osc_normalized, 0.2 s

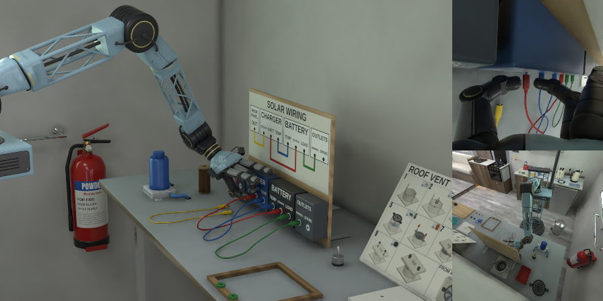R 899 -122 67, 32 -67 -67, -16 -74 66, 21, tips 0 -24 157, 30 122 159, 0 21 160, -30 125 157. Camera -490 -1793 780, 59 77 -25, 79 -61 0

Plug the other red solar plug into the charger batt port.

[-0.037, 0.001, -0.009, -0.013, -0.078, 0.070, 0.72, 0.000, 0.000, 0.000, 0.000, 0.000, 0.000, 0.000, 0.000, 0.000, 0.000, 0.000, 0.000]
